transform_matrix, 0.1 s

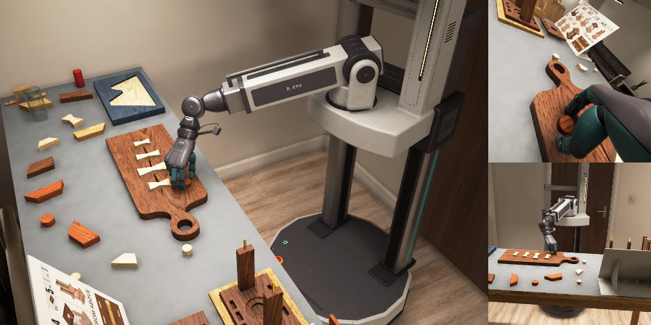R 564 -207 45, 0 3 -100, 92 40 2, 44, tips 15 16 122, 24 75 123, 7 75 123, -8 32 78, -18 32 70. Base. Camera 1156 814 1018, -50 -61 -61, -76 64 -2
matrix: -0.403 0.915 0.004 0.564 0.915 0.403 0.030 -0.207 0.026 0.016 -1.000 0.045; gripper: 0.044; thumb: 0.015 0.016 0.122; index: 0.024 0.075 0.123; middle: 0.007 0.075 0.123; ring: -0.008 0.032 0.078; little: -0.018 0.032 0.070
base: 0.000 0.000 0.000

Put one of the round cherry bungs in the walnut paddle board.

matrix: -0.403 0.915 0.003 0.564 0.915 0.403 0.027 -0.208 0.023 0.014 -1.000 0.067; gripper: 0.042; thumb: 0.015 0.019 0.122; middle: 0.006 0.075 0.123; ring: -0.009 0.031 0.078
